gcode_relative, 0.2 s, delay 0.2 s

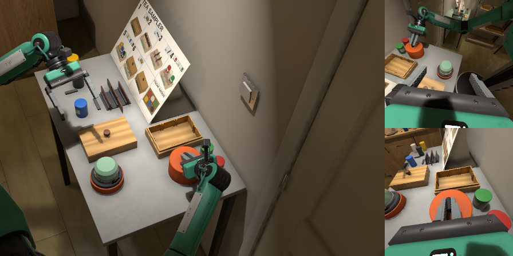R 728 -105 96, 23 81 -54, 96 -28 -1, 11. L 509 184 272, -8 -82 -57, -100 10 0, 110. Camera 2 -720 1418, 48 41 -78, 72 -69 9

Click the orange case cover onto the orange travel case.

T1 G91 G1 X-22.0 Y14.0 Z31.0 A0.2 B-0.1 C0.3 S0.0
